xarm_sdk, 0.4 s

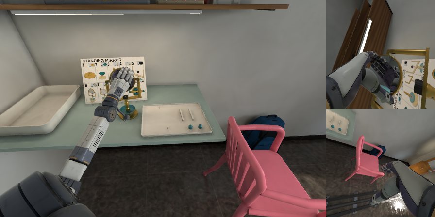R 419 -269 304, 0 0 -100, 99 17 0, 96, tips 15 -12 123, 21 106 124, 4 106 125, -13 107 122, -28 104 102. L 574 650 227, 65 76 -1, -55 46 -70, 96, tips 17 26 116, 22 -119 116, 5 -119 119, -12 -115 118, -28 -110 98. Base. Head 36 36. Camera 121 52 568, 65 47 -59, 59 -81 0
right.set_servo_cartesian([419.2, -268.5, 304.2, 179.9, 0.0, 99.8])
right.set_gripper_position(850)
right.move_thumb(14.9, -12.1, 123.1)
right.move_index(21.1, 105.7, 124.2)
right.move_middle(4.0, 106.3, 125.3)
right.move_ring(-12.5, 106.7, 121.6)
right.move_little(-28.1, 104.4, 102.2)
left.set_servo_cartesian([574.2, 650.2, 227.5, -90.7, 45.6, -41.3])
left.set_gripper_position(850)
left.move_thumb(16.7, 25.7, 116.2)
left.move_index(21.8, -119.3, 116.3)
left.move_middle(4.7, -118.9, 119.1)
left.move_ring(-11.7, -114.6, 117.9)
left.move_little(-28.4, -110.0, 98.3)
base.move(0.0, 0.0, 0.0)
head.move(36.0, 36.2)

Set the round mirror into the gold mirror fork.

right.set_servo_cartesian([418.8, -269.1, 304.1, 179.8, 0.0, 99.8])
right.move_thumb(14.9, -12.0, 123.1)
right.move_index(21.1, 105.6, 124.3)
right.move_ring(-12.6, 106.7, 121.6)
left.set_servo_cartesian([573.8, 650.3, 219.9, -90.6, 45.7, -41.2])
left.move_thumb(11.3, 16.6, 119.2)
left.move_index(19.0, -104.4, 122.1)
left.move_middle(4.9, -106.4, 121.7)
left.move_ring(-9.9, -106.2, 120.8)
base.move(0.1, -0.1, 0.0)
head.move(35.9, 36.2)
